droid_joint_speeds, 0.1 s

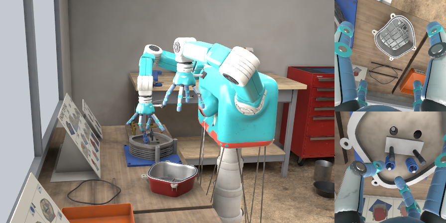R joints 104 37 -95 103 104 -70 29, 407 -63 948, -1 0 -100, 60 80 -1, 25, tips 0 -20 123, 94 0 111, 0 19 123, -94 0 111. L joints 115 81 -76 129 -53 93 -132, 299 240 1140, -1 1 -100, -90 43 1, 126, tips 0 73 123, 73 0 123, 0 -73 123, -73 0 123. Torso joints 429. Base. Camera 600 1528 1469, -18 -95 -26, -98 17 3

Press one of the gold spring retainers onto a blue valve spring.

[0.16, -0.02, 0.10, -0.10, 0.20, -0.27, -0.05, 0.80, 0.000, 0.000, 0.000, 0.017, 0.000, -0.014, 0.000, 0.000, 0.000, -0.017, 0.000, -0.014, -0.01, 0.02, 0.00, 0.00, 0.00, 0.00, -0.02, 0.00, 0.000, 0.000, 0.000, 0.000, 0.000, 0.000, 0.000, 0.000, 0.000, 0.000, 0.000, 0.000, 0.000, 0.000, 0.000, 0.00]
